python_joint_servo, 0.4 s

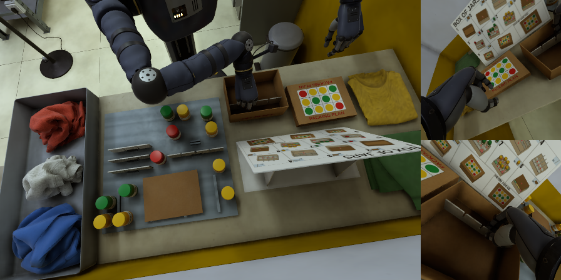R joints 90 3 -101 104 54 -96 119, 473 68 45, 2 2 -100, 96 -28 2, 0, tips 16 41 124, 22 56 125, 5 55 123, -10 40 66, -22 39 59. L joints 75 88 -66 116 87 -62 10, 473 378 153, 0 0 -100, -94 33 0, 13, tips 15 -27 124, 15 -66 125, 7 -44 74, -10 -40 66, -22 -39 59. Torso joints 579. Base. Camera 729 -193 733, -27 8 -96, 47 88 -6
right.servo_j([1.579, 0.056, -1.767, 1.809, 0.939, -1.677, 2.073])
right.gripper.move(0.000)
right.move_thumb(0.016, 0.041, 0.124)
right.move_index(0.022, 0.056, 0.125)
right.move_middle(0.005, 0.055, 0.123)
right.move_ring(-0.010, 0.040, 0.066)
right.move_little(-0.022, 0.039, 0.059)
left.servo_j([1.310, 1.536, -1.144, 2.030, 1.526, -1.089, 0.182])
left.gripper.move(0.013)
left.move_thumb(0.015, -0.027, 0.124)
left.move_index(0.015, -0.066, 0.125)
left.move_middle(0.007, -0.044, 0.074)
left.move_ring(-0.010, -0.040, 0.066)
left.move_little(-0.022, -0.039, 0.059)
torso.move(0.579)
base.move(0.000, 0.000, 0.000)

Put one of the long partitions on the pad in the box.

right.gripper.move(0.012)
right.move_thumb(0.016, 0.031, 0.124)
right.move_index(0.022, 0.063, 0.125)
right.move_middle(0.005, 0.062, 0.124)
left.move_ring(-0.010, -0.041, 0.065)
